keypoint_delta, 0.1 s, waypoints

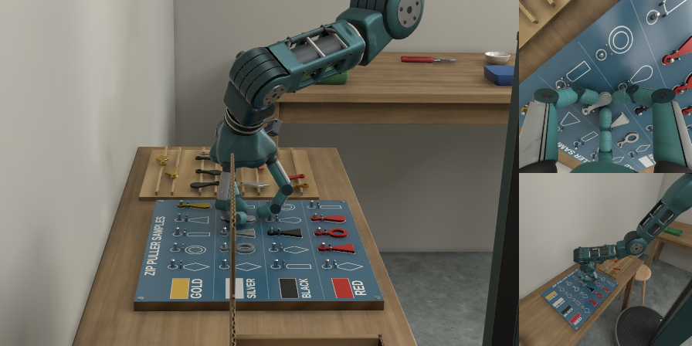R -9 484 1191, 9 100 0, 47 -4 -88, 23, tips 0 -20 137, 17 10 137, -17 10 137. Base. Camera 1302, 1 33 95, 100 -2 0

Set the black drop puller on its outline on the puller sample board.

R500496500502501496498501504t500500501i500500500m500500500 B500500500
